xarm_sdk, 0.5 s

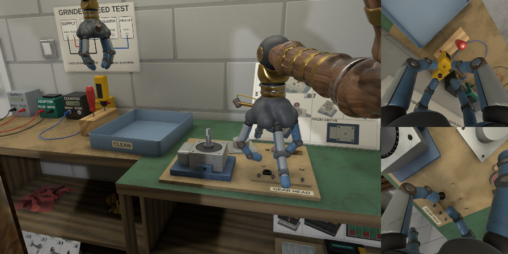R 573 -235 912, 2 -1 -100, 41 -91 1, 29, tips 0 -29 163, 143 0 160, 0 20 159, -139 0 163. L 775 513 1131, 0 0 -100, -99 -16 0, 52, tips 0 36 179, 36 0 179, 0 -35 178, -35 0 179. Base. Camera -123 -333 1251, 85 41 -33, 42 -91 -4
right.set_servo_cartesian([573.5, -234.8, 912.5, 179.3, -0.7, 24.2])
right.set_gripper_position(127)
right.move_thumb(0.0, -28.8, 163.2)
right.move_index(143.0, -0.2, 159.9)
right.move_middle(0.0, 20.0, 159.1)
right.move_ring(-139.2, 0.1, 163.4)
left.set_servo_cartesian([775.5, 512.9, 1131.1, -179.9, 0.1, -80.7])
left.set_gripper_position(225)
left.move_thumb(0.0, 36.1, 178.8)
left.move_index(36.0, 0.0, 179.0)
left.move_middle(0.1, -35.3, 178.4)
left.move_ring(-35.4, 0.0, 178.8)
base.move(0.0, 0.0, 0.0)

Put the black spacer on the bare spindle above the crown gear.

right.set_servo_cartesian([565.2, -232.2, 910.8, 179.9, 0.0, 12.7])
right.set_gripper_position(149)
right.move_thumb(0.0, -26.8, 163.2)
right.move_index(146.7, -0.2, 157.7)
right.move_middle(0.0, 26.4, 162.4)
right.move_ring(-146.8, 0.1, 157.4)
left.set_servo_cartesian([775.6, 512.9, 1131.0, -180.0, 0.1, -80.7])
left.set_gripper_position(227)
left.move_index(35.6, 0.0, 178.3)
left.move_middle(0.1, -35.5, 178.5)
left.move_ring(-35.8, 0.0, 178.6)
